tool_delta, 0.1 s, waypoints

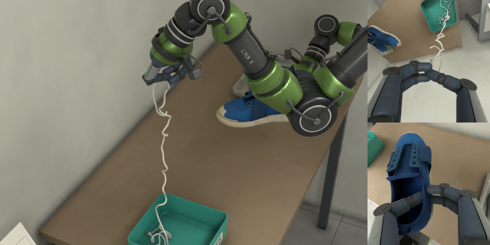R 277 1021 1542, -63 77 -5, -6 1 100, 1, tips 0 -11 128, 12 5 130, -12 8 131. L -42 690 1104, -11 89 43, -83 16 -53, 0, tips 0 2 127, 12 -3 130, -12 -3 131. Base. Camera 1213, -1 59 81, 100 1 0

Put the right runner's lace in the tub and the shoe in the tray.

R456604451479501525499t500515490i500490494m500486491 L551519606513508490500t500487490i500512491m500513491 B500500500
